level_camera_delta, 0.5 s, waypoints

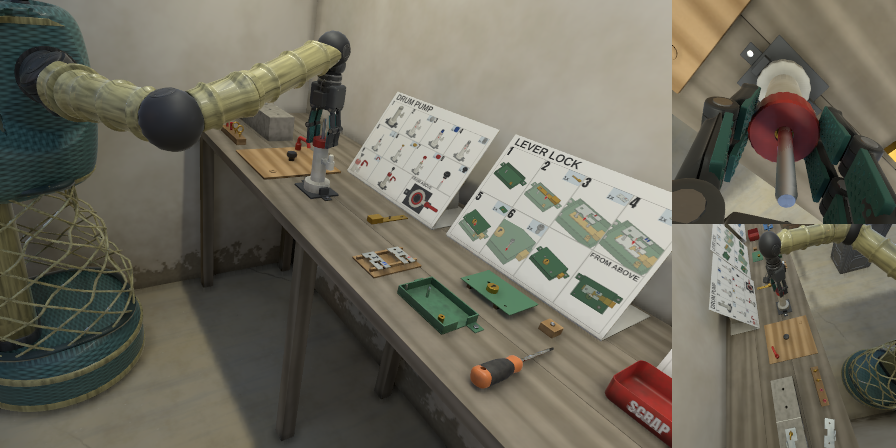R 9 341 1176, 0 100 -1, 85 -1 -53, 49. Camera 1348, 6 45 89, 99 -13 0

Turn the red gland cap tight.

R500500500500506500494
